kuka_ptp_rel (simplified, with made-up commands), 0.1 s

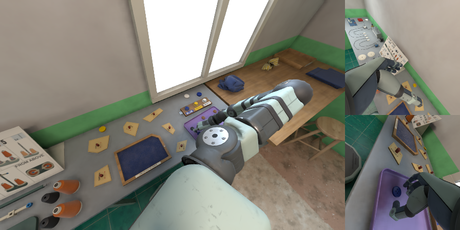R joints 57 113 60 110 5 -23 -136, 185 -451 16, -1 1 -100, 77 64 0, 27, tips 13 12 91, 13 66 92, 6 37 62, -8 34 55. L joints 166 29 70 90 79 -29 53, 467 123 626, 48 -68 -56, -56 -73 40, 81, tips 13 10 103, 18 -89 104, 3 -89 105, -11 -90 102. Torso joints 783. Base. Head -50 54. Camera 99 -58 706, 38 -45 -81, -77 -64 0

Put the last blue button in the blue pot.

R: PTP_REL {A1 0.16, A2 -0.31, A3 -0.51, A4 0.55, A5 -0.38, A6 0.86, A7 0.04}
R: GRIP(26.9)
